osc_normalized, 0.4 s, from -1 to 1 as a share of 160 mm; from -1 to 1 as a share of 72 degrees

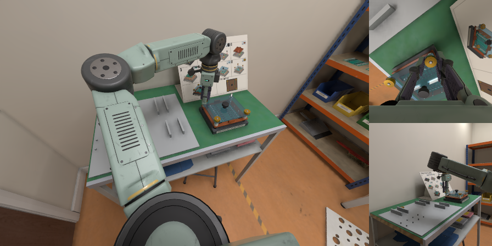R 731 -213 92, 0 0 -100, 92 -40 0, 26. Base. Camera 233 -15 503, 66 -13 -74, -19 -98 0

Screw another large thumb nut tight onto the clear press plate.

[-0.003, 0.001, -0.001, 0.001, 0.000, -0.603, 1.00, 0.000, 0.000, 0.000]
